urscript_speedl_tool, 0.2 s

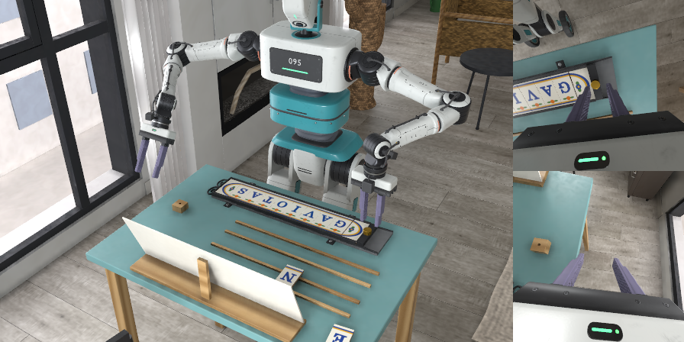R -434 1089 1784, -31 83 -46, -84 -1 54, 70. L 312 1087 1458, 0 100 0, 79 0 -62, 38. Base. Camera 1168, -2 52 85, 100 4 0

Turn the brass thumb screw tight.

speedl(in_tool([0.000, 0.000, 0.000, 0.00, 0.00, 0.00]), a=5) # right
rq_move(115) # right
speedl(in_tool([0.000, 0.136, -0.092, 0.00, 0.03, -0.52]), a=5) # left
rq_move(115) # left
set_base([0.000, 0.000, 0.00])
